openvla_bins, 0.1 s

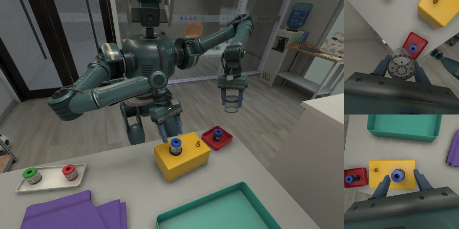R 2 75 597, 24 92 31, -74 38 -56, 64. L 264 -49 715, 13 88 45, -78 -19 60, 59. Base. Camera 615, 4 -80 -60

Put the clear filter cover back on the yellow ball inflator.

112 133 119 128 135 135 148 113 134 120 132 131 132 108 128 128 128
